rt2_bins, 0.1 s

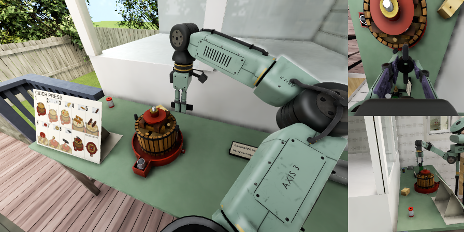R 658 167 1046, 0 -1 -100, 100 9 0, 36. Base. Head 22 40. Camera 235 32 1354, 71 29 -64, 38 -93 0

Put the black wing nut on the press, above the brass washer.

0 122 144 133 128 128 142 199 128 128 128 128 128
